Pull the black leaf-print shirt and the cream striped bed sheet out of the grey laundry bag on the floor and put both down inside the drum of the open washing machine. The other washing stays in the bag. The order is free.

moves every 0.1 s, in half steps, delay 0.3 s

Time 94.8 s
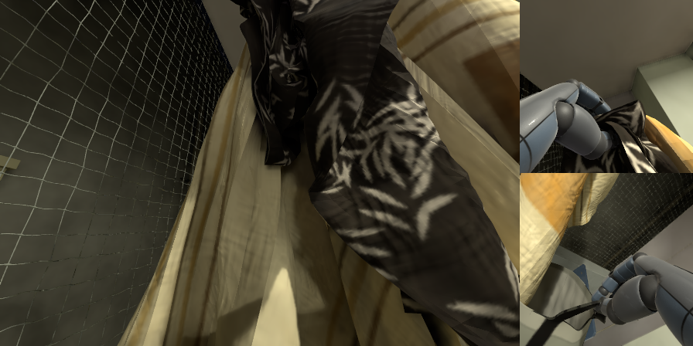C479 R633502301482596523435471570000t519534605i526541607m507541607e644524236 L516362291566530569498592462002t515474606i526456609m507456609e447428223

R546476474504530500500e500502486 L494456474520498490500e522498494
R544474474504528500500e502496478 L494458474520500490500e522498494
R538474474504526500500e504490472 L494462476518500492500e522500496
R534474474504524500500e504492478 L494466476516500492500e522500498
R530474474504522500500e502494488 L494468478516500492500e522500498
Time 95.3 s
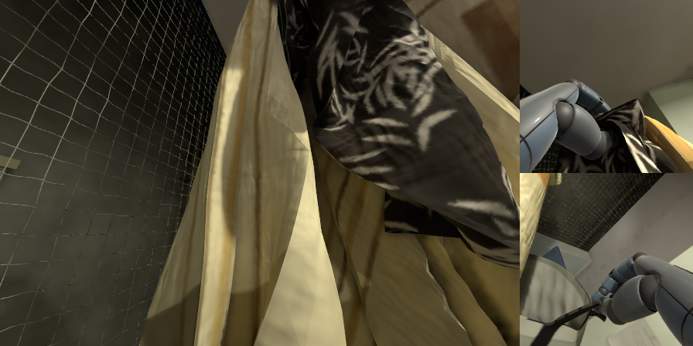C479 R647498296490594531459467585000t519534605i526541607m507541607e644525230 L516349285567511574506598480002t515474605i526456609m507456609e451425219

R526474478502520500500 L494472482514498494500e524504498
R520476482502516500500 L496478486512498494500e522504500
R514480484502512500500 L496482488510500496500e520506502
R508484486502510500500 L496486490508500496500e518506502
R500488490500506498500 L496490492506500496500e514506502
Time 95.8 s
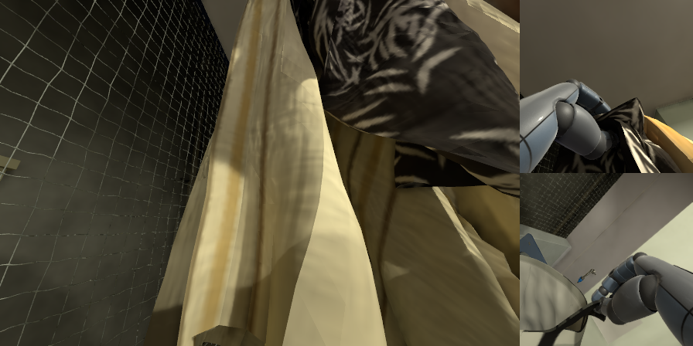C479 R658493291498593536479464591000t518534605i526541607m507541607e644523225 L515340281567496575512599494002t515473605i526455609m507455609e456425218

R498490492500504498500 Le512504502
R498490494500502500500 Li500527481
hold
hold
R496490494
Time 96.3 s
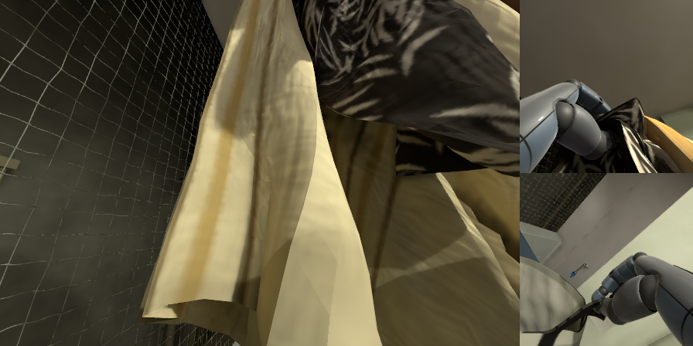C479 R660492289501593538484463592000t518534605i526541607m507541607e644523224 L516338280566492574514599498002t515473605i526455609m507455609e457425218

L494496492504500498500
R496490496 L492498492
hold
R496490494
L494494490
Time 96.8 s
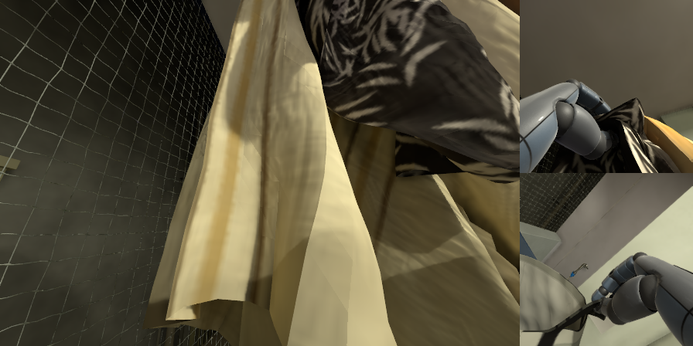C479 R660492289500593538484463592000t518534605i526541607m507541607e644523224 L516338280567491574514599499002t515473605i526455609m507455609e457425218

hold
hold
hold
hold
hold
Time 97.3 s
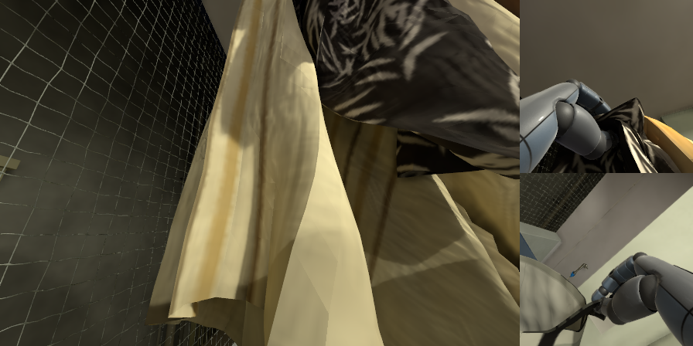C479 R660492290500593538484463592000t518534605i526541607m507541607e644523224 L515338280566491574515599499002t515473605i526455609m507455609e456425217

E498503
E490519
E477546
E460579
E444610
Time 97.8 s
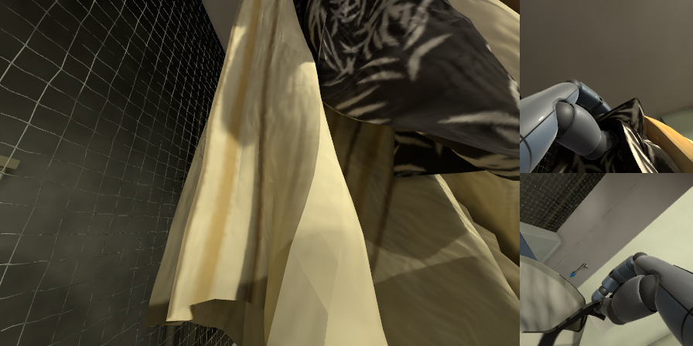C479 R660492290500593538484463592000t518534605i526541607m507541607e644523224 L515338280566491574515599499002t515473605i526455609m507455609e456425217

E432634
E423651
E421656
E423651
E431636
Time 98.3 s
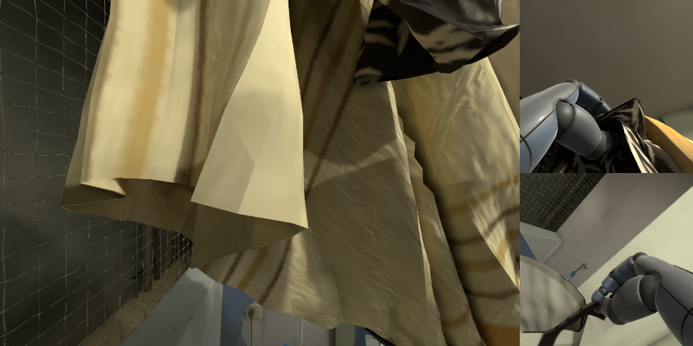C500 R645485312493593537467463587000t518534605i526541607m507541607e642516244 L505331274551491585514599502002t515473605i526455609m507455609e459418202

E443611
E459580
hold
hold
hold
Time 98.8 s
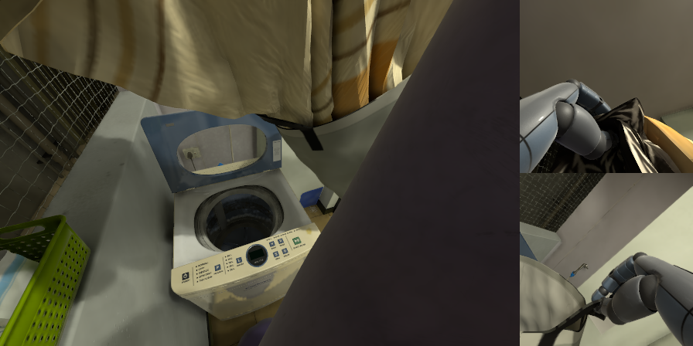C545 R600466364479593532436463568000t518534605i526541607m507541607e623498301 L485313276514491599513599507002t515473605i526455609m507455609e470399191

hold
hold
hold
hold
R501494494502502500500
R503498494504502502500
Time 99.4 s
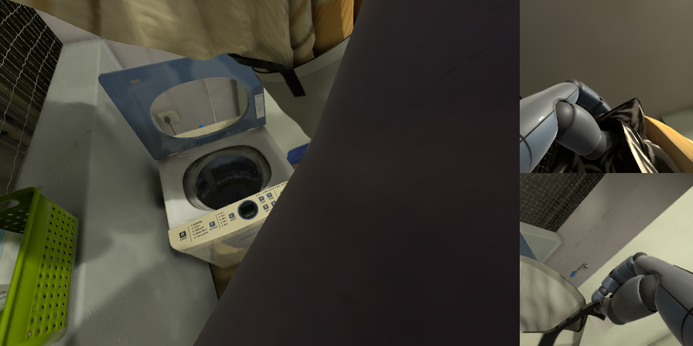C557 R588460380476593529429463560000t518534605i526541607m507541607e619491320 L484306280504491600512599509002t515473605i526455609m507455609e478393194

R508510494
R512524494500502500500
R516542496498504496500
R522558498494504494500
R526572500490504494500
R528582502488504494500
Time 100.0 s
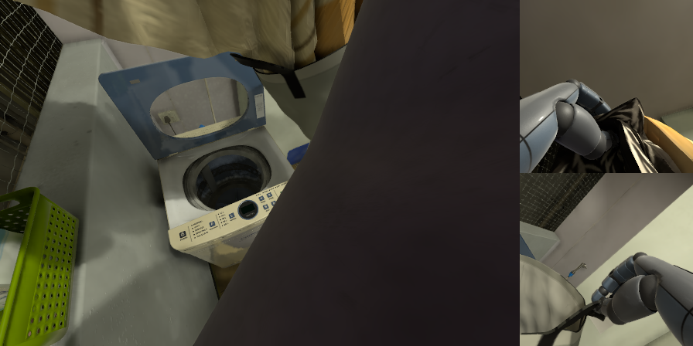C557 R590465381476592531430462561000t518534605i526541607m507541607e619496316 L484306280504491600512599508002t515473605i526455609m507455609e478393194

R528584502488502492500
R530584502488502492500
R530586502486504492500
R528586502486504492500
R528584502488504492500
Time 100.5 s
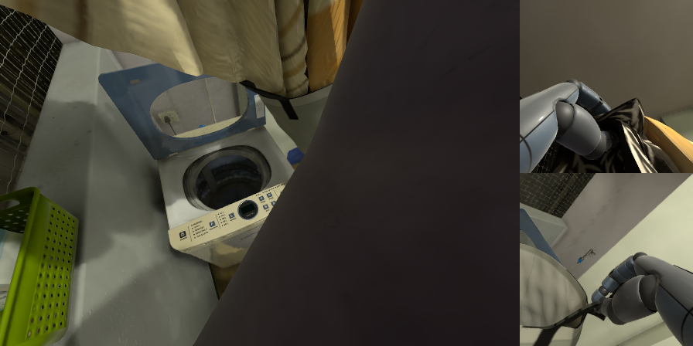C557 R596486382482595524430471565000t518534605i526541607m507541607e619503309 L484306280504491600512599508003t515473605i526455609m507455609e478393194

R528584502488504492500
R528586502488504492500
R528586502488504490500t503532482
R530586502490504490500
R528582502490504492500
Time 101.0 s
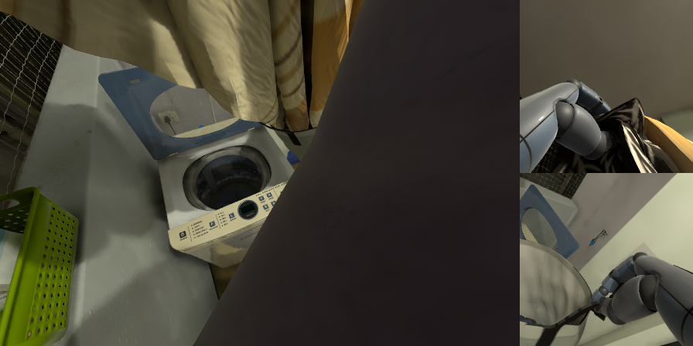C557 R604511384490599513430484570000t518534605i526541607m507541607e618509302 L484306280504491600512599508003t515473605i526455609m507455609e478393194

R524574500492504494500
R522566500492504492500
R518548500494504494500
R512530500496502496500
R506512498
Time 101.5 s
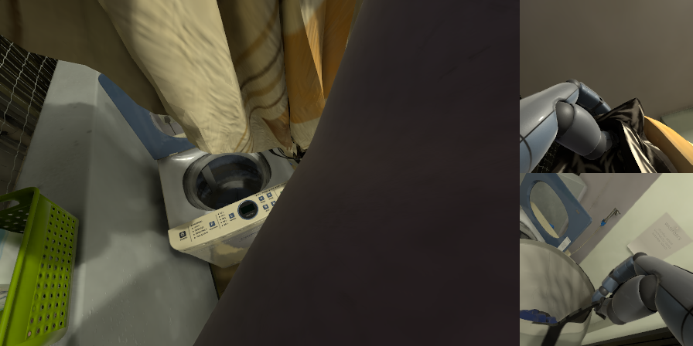C557 R611536385497600504432495573000t518534605i526541607m507541607e616513300 L484306280504491600512599508003t515473605i526455609m507455609e478393194

R502500498498500498500
R500494496
hold
L500496492
hold
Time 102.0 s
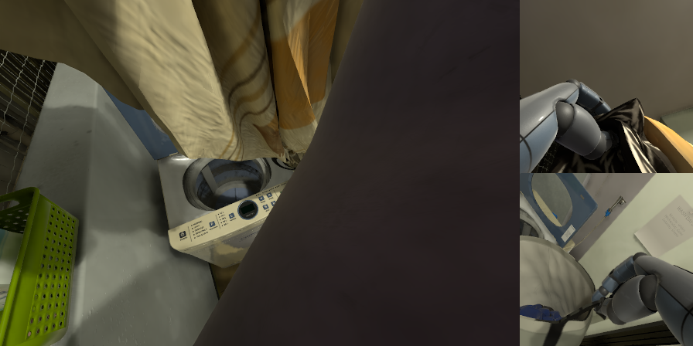C557 R614546386500600501432500574000t518534605i526541607m507541607e615514301 L484306280503491600512599508003t515473605i526455609m507455609e478393194

hold
hold
hold
hold
R500490498
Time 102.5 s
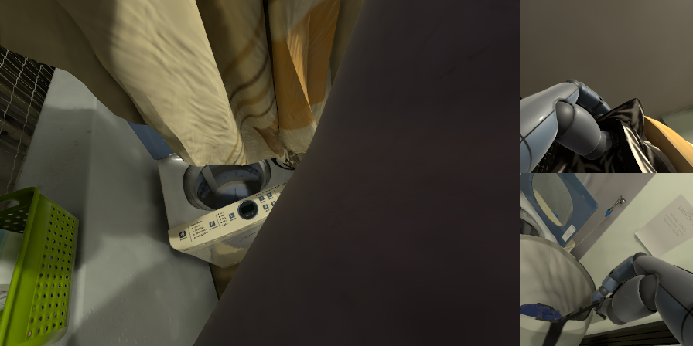C557 R614546386501600500432500574000t518534605i526541607m507541607e615514301 L484306280503491600512599508003t515473605i526455609m507455609e478393194

hold
hold
hold
hold
hold
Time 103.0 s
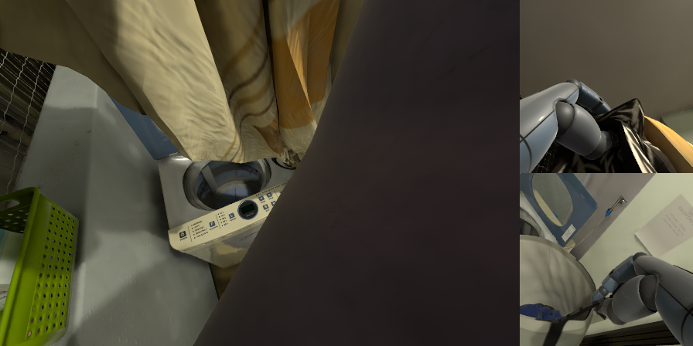C557 R614546386501600500432500574000t518534605i526541607m507541607e615514301 L484306280504491600512599508003t515473605i526455609m507455609e478393194

hold
hold
hold
hold
hold
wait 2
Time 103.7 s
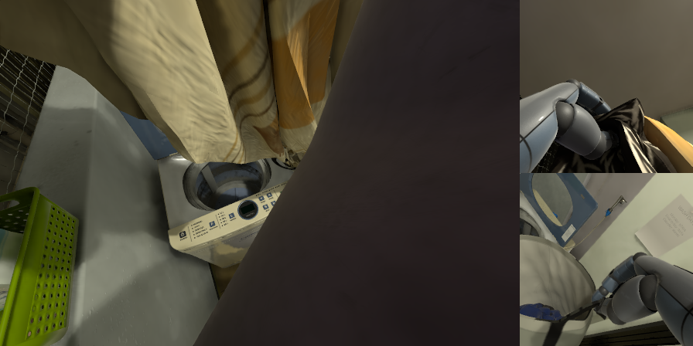C557 R614546386501600500432500574000t518534605i526541607m507541607e615514301 L484306280504491600512599508003t515473605i526455609m507455609e478393194

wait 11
R504494496500504500500
R508496498502506502500
R514506500502508502500
R518516502502512502500
R524530504504518502500
R528542506504520502500
R532550506504524502500
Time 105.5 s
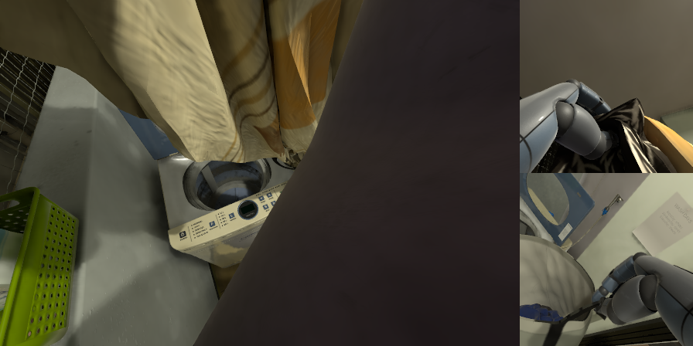C557 R616548387500600502435498576000t518534605i526541607m507541607e614514301 L484307280504491600512599508003t515473605i526455609m507455609e478393194

R536554508504528502500
R536556508506530502500
R536556508508530502500
R534556508506530502500
R530556508506530500500
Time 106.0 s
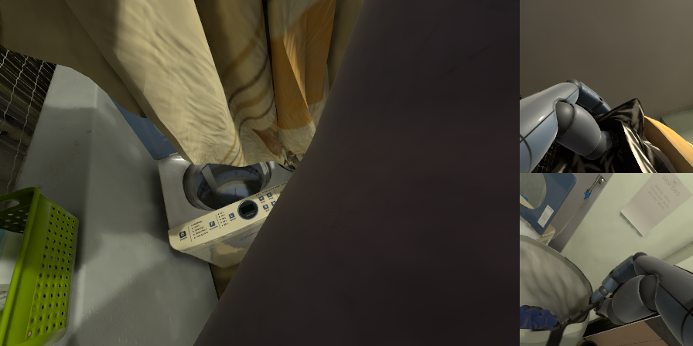C557 R624562390498600506451494587000t518534605i526541607m507541607e610518301 L484307280504491600512599508003t515473605i526455609m507455609e478393194

R526554506506530500500
R524556504506530500500
R518556502506530498500
R510554500504530498500
R504552498504528498500
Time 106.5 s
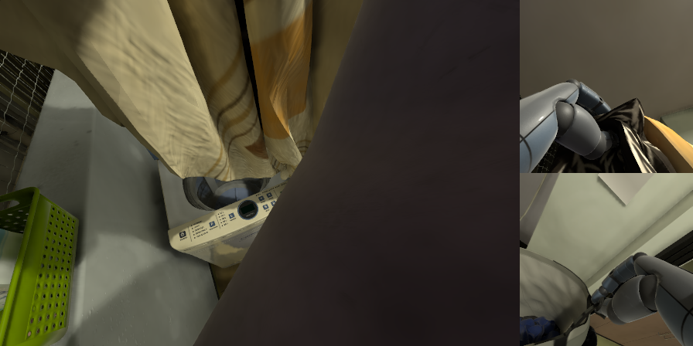C557 R632579393499599512476488596000t518534605i526541607m507541607e605522304 L484306280504491600512599508003t515473605i526455609m507455609e478393194

R502544498504526498500
R500534496502520500500
R500522496500516500500
R500510496500512500500
R500500498
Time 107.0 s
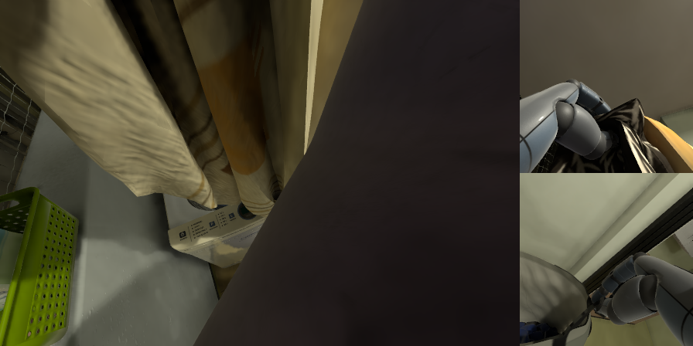C557 R635596394504599517501483599000t518534605i526541607m507541607e598524309 L484306280503491600512599508003t515473605i526455609m507455609e478393194

R502494496
hold
hold
hold
hold
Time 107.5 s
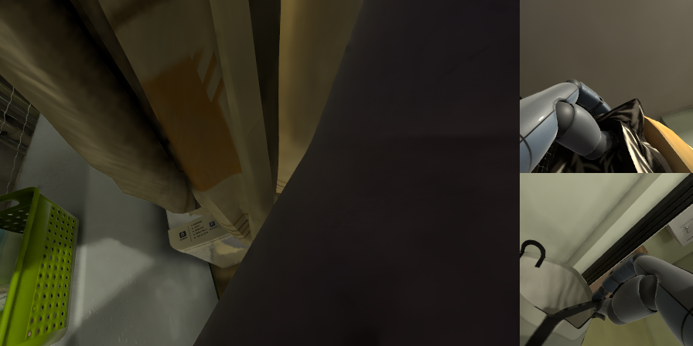C557 R635601394505598517510483598000t518534605i526541607m507541607e596523312 L484306280504491600512599508003t515473605i526455609m507455609e478393194

hold
hold
hold
hold
hold
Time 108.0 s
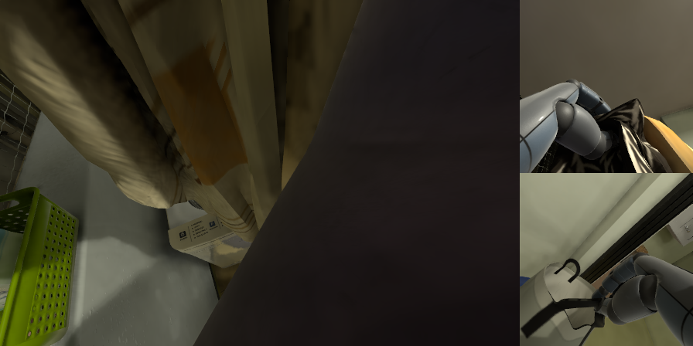C557 R635601394505598517510483598000t518534605i526541607m507540607e597523312 L484307280504491600512599508003t515473605i526455609m507455609e478393194

hold
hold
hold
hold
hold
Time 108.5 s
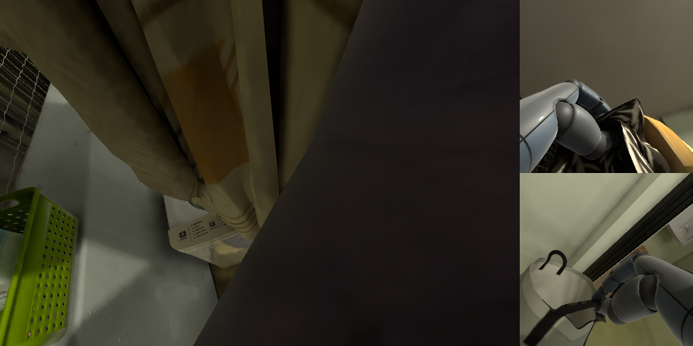C557 R635601394506598517510483598000t518534605i526541607m507541607e597523312 L484307280504491600512599508003t515473605i526455609m507455609e478393194

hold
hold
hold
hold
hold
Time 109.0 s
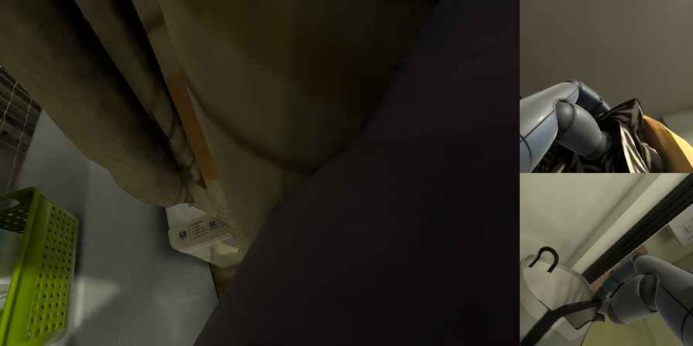C557 R635601394505598517509483598000t518534605i526541607m507540607e597523312 L484306280504491600512599508003t515473605i526455609m507455609e478393194

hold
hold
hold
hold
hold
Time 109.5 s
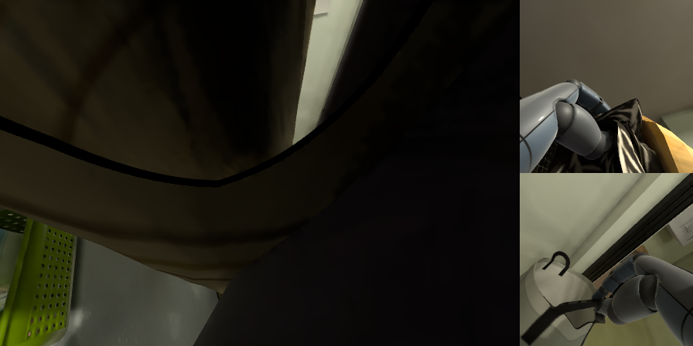C557 R635601394505598517510483598000t518534605i526541607m507540607e597523312 L484306280504491600512599509003t515473605i526455609m507455609e478393194

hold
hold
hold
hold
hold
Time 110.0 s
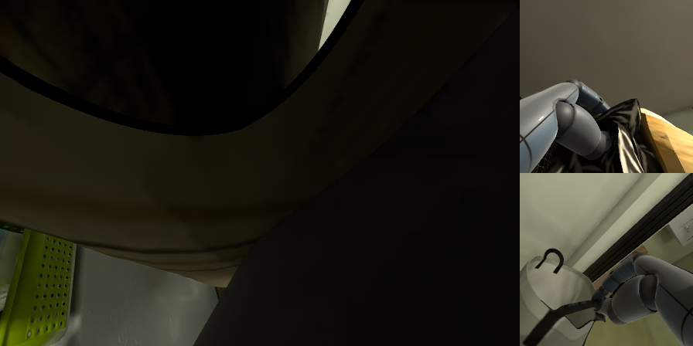C557 R635601394506598517509483598000t518534605i526541607m507541607e597523312 L484306280504491600512599509003t515473605i526455609m507455609e478393194

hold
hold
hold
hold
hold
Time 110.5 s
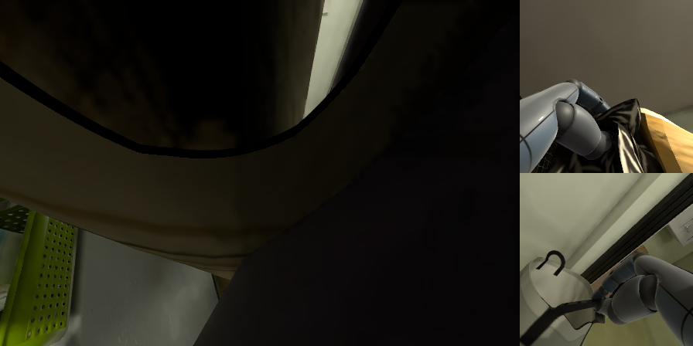C557 R635601394505598517509483598000t518534605i526541607m507540607e597523312 L484306280504491600512599509003t515473605i526455609m507455609e478393194

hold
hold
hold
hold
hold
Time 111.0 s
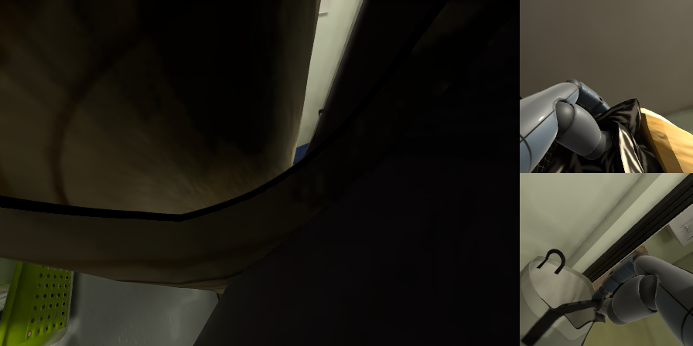C557 R635601394505598517510483598000t518534605i526541607m507541607e597523312 L484306280504491600512599509003t515473605i526455609m507455609e478393194

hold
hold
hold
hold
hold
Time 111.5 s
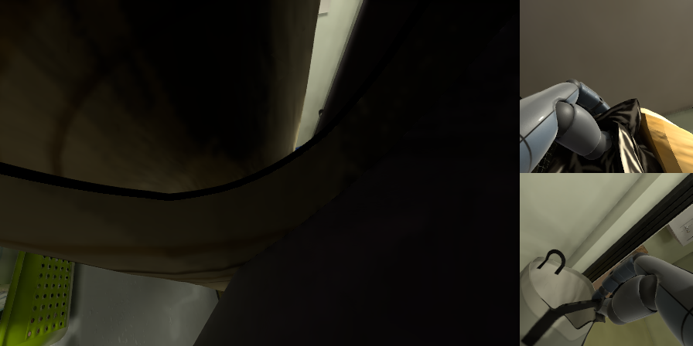C557 R635601394506598517509483598000t518534605i526541607m507541607e597523312 L484306280504491600512599509003t515473605i526455609m507455609e478393194

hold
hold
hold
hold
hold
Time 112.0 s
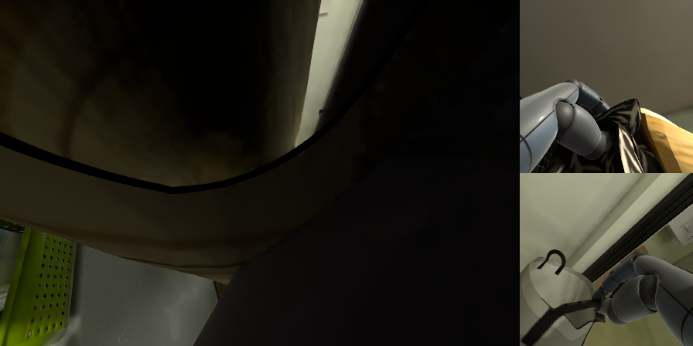C557 R635601394505598517509483598000t518534605i526541607m507540607e597523312 L484306280504491600512599509003t515473605i526455609m507455609e478393194

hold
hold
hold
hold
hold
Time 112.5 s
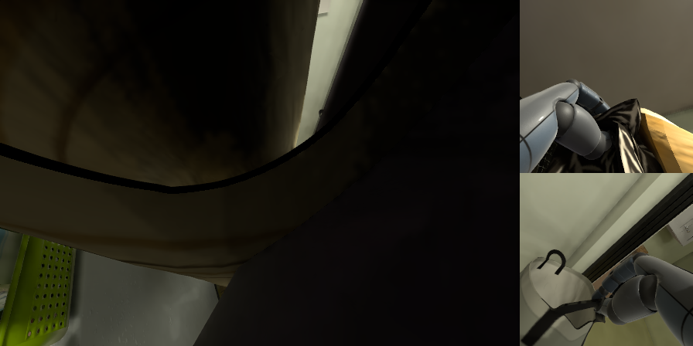C557 R635601394505598517510483598000t518534605i526541607m507540607e597523312 L484306280504491600512599509003t515473605i526455609m507455609e478393194

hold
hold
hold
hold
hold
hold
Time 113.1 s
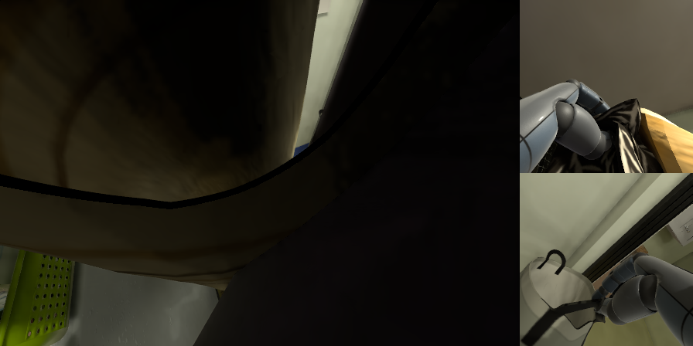C557 R635601394505598517510483598000t518534605i526541607m507541607e597523312 L484306280504491600512599509003t515473605i526455609m507455609e478393194

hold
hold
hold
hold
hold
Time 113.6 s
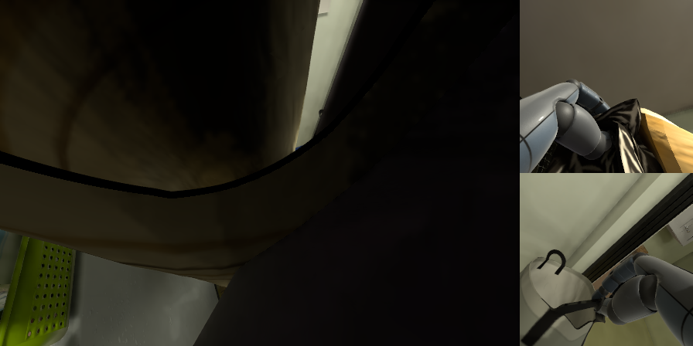C557 R635601394505598517510483598000t518534605i526541607m507541607e597523312 L484306280504491600512599509003t515473605i526455609m507455609e478393194

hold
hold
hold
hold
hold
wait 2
